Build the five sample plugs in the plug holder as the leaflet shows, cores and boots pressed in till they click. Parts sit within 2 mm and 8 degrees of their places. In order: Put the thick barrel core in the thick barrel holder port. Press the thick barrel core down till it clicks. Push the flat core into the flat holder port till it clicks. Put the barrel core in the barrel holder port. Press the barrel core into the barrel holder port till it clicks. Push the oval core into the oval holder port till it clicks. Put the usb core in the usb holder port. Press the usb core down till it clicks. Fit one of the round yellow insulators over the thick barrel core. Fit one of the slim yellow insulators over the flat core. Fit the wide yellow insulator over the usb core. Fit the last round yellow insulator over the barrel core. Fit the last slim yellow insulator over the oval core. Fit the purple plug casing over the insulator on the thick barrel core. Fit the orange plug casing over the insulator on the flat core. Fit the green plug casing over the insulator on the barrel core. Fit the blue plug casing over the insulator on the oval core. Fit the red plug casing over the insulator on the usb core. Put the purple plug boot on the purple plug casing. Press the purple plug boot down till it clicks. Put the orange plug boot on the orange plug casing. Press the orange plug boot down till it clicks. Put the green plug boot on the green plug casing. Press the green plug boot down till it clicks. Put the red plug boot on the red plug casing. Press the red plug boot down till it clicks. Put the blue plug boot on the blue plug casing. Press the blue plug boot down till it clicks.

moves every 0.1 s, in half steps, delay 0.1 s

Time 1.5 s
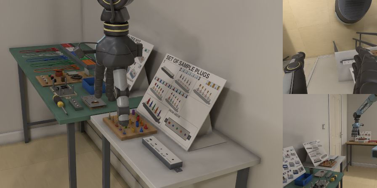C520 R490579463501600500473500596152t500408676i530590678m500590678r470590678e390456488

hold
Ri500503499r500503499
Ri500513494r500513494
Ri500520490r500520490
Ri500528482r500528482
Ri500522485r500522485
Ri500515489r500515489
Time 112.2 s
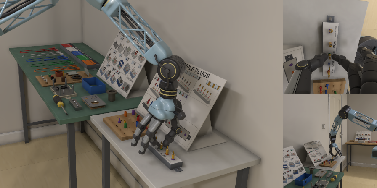C520 R527648540494600495412492454011t500482676i530596675m500516678r470597674e444510574

R500492500i500520488r500522487
R500482500i500516489r500516490
R494468510i500511492r500511491
R484460522i500507494r500506495
R468464546
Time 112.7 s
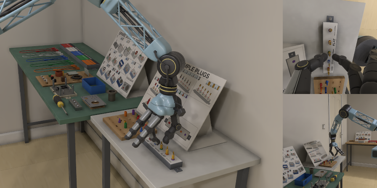C520 R526644541494600495412492454012t500481676i530622659m500517678r470622660e442508575

R454476568
R442490588i500503497r500505496
R434496600i500504496e440476556
R430498604502500500500e438480558
R430500604502502500500r500501499e438480554
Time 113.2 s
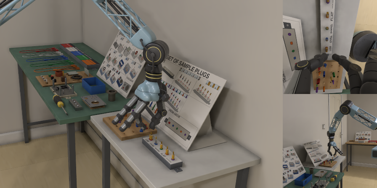C520 R512640561494600495412493454012t500481676i530622660m500517678r470624658e429500584

R430500602i500503497
R432500602
R438502592
R448508578502500502500
R464516552i500503497
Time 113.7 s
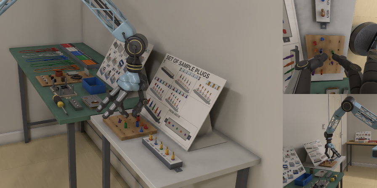C520 R494640588494600496411493455012t500481676i530621660m500517678r470625657e411495598

R480520530
R492514512
Ri500503497
hold
Ri500503497
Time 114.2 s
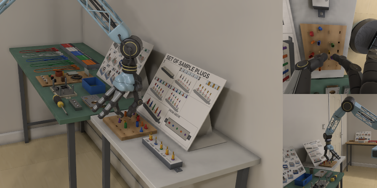C520 R491643592494600497411493455012t500481676i530619662m500517678r470625657e410496600

R500500500i500503497
R500508500i500503497
R500520500500498500500i500503497
R500528500500496500500
R498530500
R498524498
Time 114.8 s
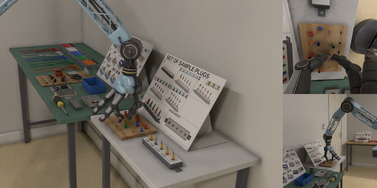C520 R491646593494600497412493453012t500481676i530616664m500517678r470625657e412498601

R500516498
R500508498i500506495
R500502500
R500500500
Ri500505496
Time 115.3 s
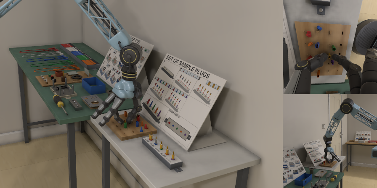C520 R491650592494600497412493453012t500481676i530617663m500517678r470625657e413500601

Rt500501500i500507494
Rt500505500m500496500
hold
R500500502t500505500m500496500
Rt500505500m500495500
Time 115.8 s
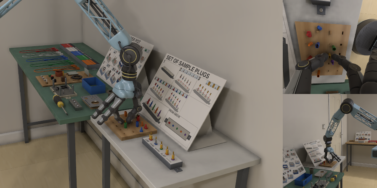C520 R491650592494600497412493453007t500484676i530624657m500515678r470625657e413500601

Rt500505500
Rt500502499i500499500m500497499r500499501
Rt500505497i500497503m500492496r500496504
Rt500508496i500493506m500487494r500493506
R500492498i500493506r500492507
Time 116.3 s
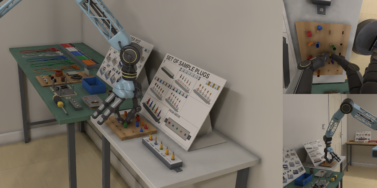C520 R491650593494600497412493453003t500487676i530623658m500513678r470624658e413500601

R500478498t500508497i500491507m500487495r500490508
R500456500i500491506r500492506
R502440498i500494504
R520438472
R542446440r500497502
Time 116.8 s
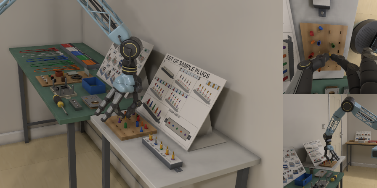C520 R491643592494600497412493453001t500487676i530606671m500512678r470611668e410495600

R564468410
R572486396
R576498390
R578500388
R572502398
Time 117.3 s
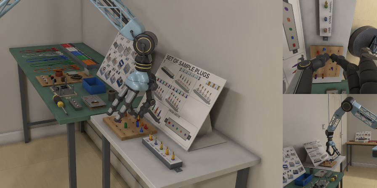C520 R506635571493600497412493453001t500487676i530604673m500512678r470608670e421494589

R562504412
R544508436
R526512458
R512510482
hold
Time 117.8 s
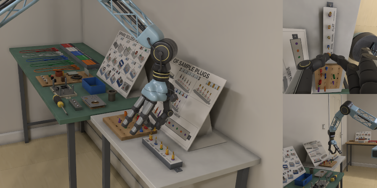C520 R520636551493600497412492453001t500487676i530604673m500512678r470608670e434500579

hold
hold
R500500500
R502506498
R504510496500498500500
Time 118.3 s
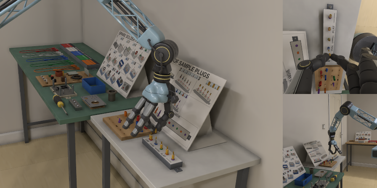C520 R521637550494600497412493453001t500487676i530604673m500512678r470608670e435501578

R504512496
R504510496
R504510496502500500500
R504508496
R502508498
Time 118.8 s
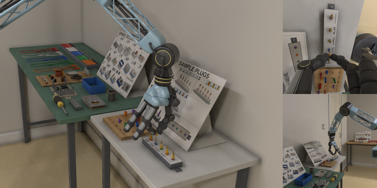C520 R522640549493600497412493452001t500487676i530604673m500512678r470608670e437502578

R500508500
R498510500
R500510500
R500510500
R500512500
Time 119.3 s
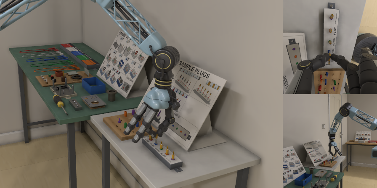C520 R522643549493600497412493452001t500487676i530604673m500512678r470608670e438504577

R498512500
R500512500
R500512500
R500512500
R500512500
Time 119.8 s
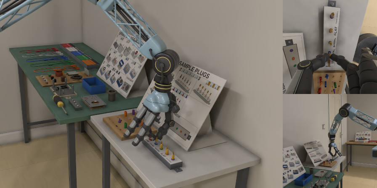C520 R522646549493600497412493452001t500487676i530604673m500512678r470608670e439505577

R500510498
R500512498
R500510498
R500506500
hold
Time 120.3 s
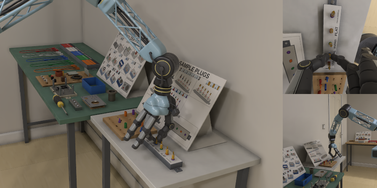C520 R522648549494600497412493452001t500487676i530604673m500512678r470608670e440507577

hold
Rt500506498i500503498m500491497
Rt500502499i500501499m500497499
Rt500499500i500501500m500501500
hold
Rt500499500m500501500
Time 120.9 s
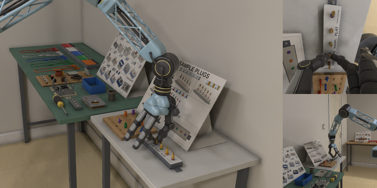C520 R522648549494600497412493452003t500487676i530601674m500513678r470608670e440507578

Rt500499500
Rt500496500i500502499m500503500r500502499
Rt500492500i500509494m500507500r500508495
Rt500493500i500512491m500506500r500511491
Ri500508494m500503500r500510492
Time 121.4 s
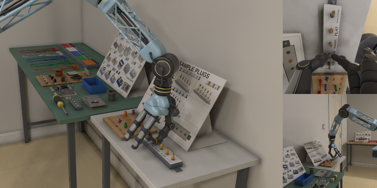C520 R522649549493600497412493452010t500483676i530607671m500516678r470610669e440507578

Rt500498500i500513490m500501500r500510491
Ri500513490r500507494
R500498500i500511491r500505496
R500488500
R498478506i500505496r500501499e488492510
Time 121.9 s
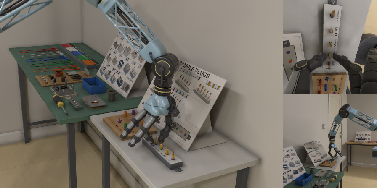C520 R522649549493600497412493452018t500478676i530620661m500519678r470623658e440507578

R492466524500502500500
R484466550500504500500
R474474580500510500500
R466488604498514500500
R460496620498520500500
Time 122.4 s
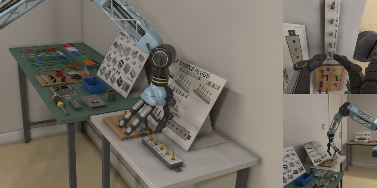C520 R519642558494600498411493455018t500478676i530625657m500519678r470624657e434503583

R458498626500524500500
R458500626500528500500
R460500628500530500500
R458500630500530500500
R460500622500526500500
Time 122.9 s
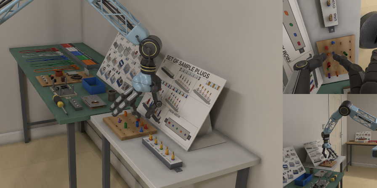C520 R509641590494600498403493476018t500478676i530625657m500519678r470624657e419504599

R466502600500522502500e452524556
R474504580500518500500e452542564
R480506562500514500500e448560572
R484510546502510500500e452566568
R492510528502506500500e468556550
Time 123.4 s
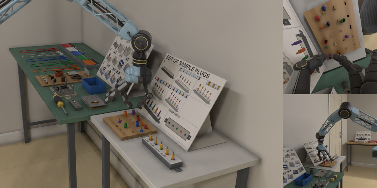C520 R500642615493600499400493496018t500478676i530625657m500520678r470624657e406513616

R498506510
hold
R500500498500500500500
hold
hold
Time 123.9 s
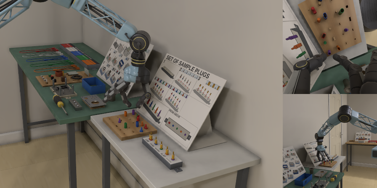C520 R499643619493600500400493499018t500478676i530625657m500520678r470624657e401520622

R500510498
R500522498
R500528500
R500526500
R500520500
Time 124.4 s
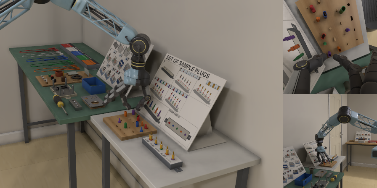C520 R499647619493600500400493499018t500478676i530625657m500520678r470624657e402522623

R500514500
R500506500
hold
hold
Rt500504500m500496500
Rt500505500m500495500
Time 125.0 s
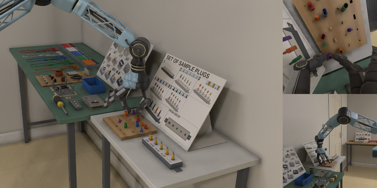C520 R499650619493600500400493499017t500479676i530625657m500519678r470624657e403523623

Rt500505500m500495500
Rt500505500m500495500
Rt500505500m500494500
Rt500502499i500499501m500496498
Rt500505498i500496503m500491496r500496504
Rt500508496i500493506m500487493r500493506
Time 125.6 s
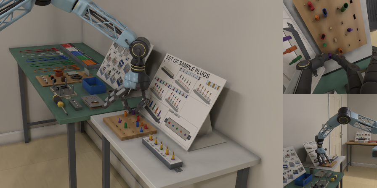C520 R499650619493600500400493499008t500483676i530625657m500514679r470624657e403523623

R500496500i500493506r500493506
R500486498t500509496i500492506m500487494r500492506
R500466498i500492506m500487495r500492506
R500446500i500492506r500492506e484476498
R506436484i500492505r500492505e488474494
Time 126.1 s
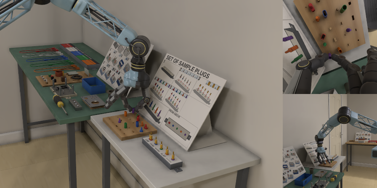C520 R499647619493600500400493499006t500484676i530614665m500514678r470615665e402521622

R516442452i500492505r500492505e506472482
R532458416500496500500i500492505m500486495r500492505e528472468
R542476394500492500500i500492505r500492505e548480460
R544494382500488502500i500493504r500492504e558490458
R546500378500486502500i500496502r500495502e564494454
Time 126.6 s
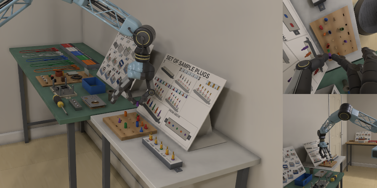C520 R505635604493600500400493496006t500484675i530603673m500514678r470603673e406514617

R546500378500484500500e564496452
R546498380500482498500i500499500r500496501e562496448
R546500380500480500500e560498446
R546500378500478500500i500498501e562502442
R546500378498478500500t500508497i500497501
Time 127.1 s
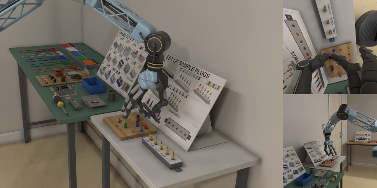C520 R516634573493600499402493481006t500484675i530598675m500514678r470595676e422513604

R546500378498478498500
R546500380500480498500
R546500380500480500500e560510432
R542500388500482500500e554514436
R536502400500486498500e546514442
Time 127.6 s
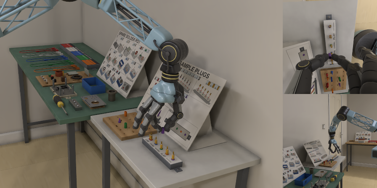C520 R529635542493600498408493462006t500484676i530595676m500514678r470594676e439515587

R528506424500490498500
R518510450500492498500
R510510476
R504506490
R500502498498500500500
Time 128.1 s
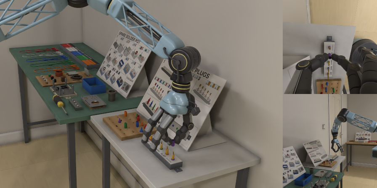C520 R535636524494600497412493454006t500484676i530595676m500514678r470594676e447518576

R500500500
hold
R500500498
R500506496
R500510496
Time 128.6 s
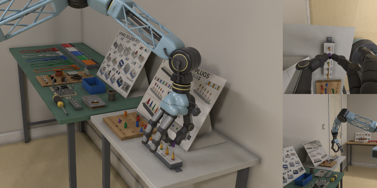C520 R535637524494600496412493454006t500484676i530595676m500514678r470594676e448518576

R502510494498500500500
R502510494
R502510496
R500510496
R500508498
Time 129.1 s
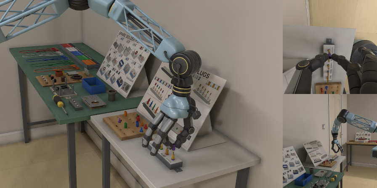C520 R536639522494600496412492454006t500484676i530595676m500514678r470594676e448520576

R500508500
R500510500
R500512500
R500512500
R500510500
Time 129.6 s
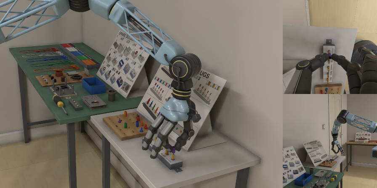C520 R536642522494600496412492454006t500484676i530595676m500514678r470594676e449521575

R500510498
R500510498
R500512500
R500512500
R500512500
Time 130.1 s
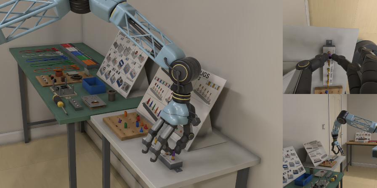C520 R536645522494600496412492454006t500484676i530595676m500514678r470594676e450523575

R500512500
R500512500
R500510500
hold
hold
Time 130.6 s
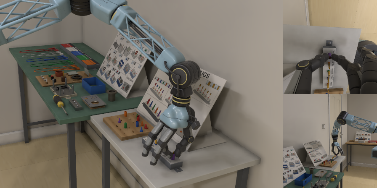C520 R536648522494600496412492454006t500484676i530595676m500514678r470594676e451524575

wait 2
Rt500504498m500493497
Rt500499500m500499500
Rm500501500
hold
Rt500499500m500501500
Ri500502499m500501500r500502499
Rt500496500m500504500
hold
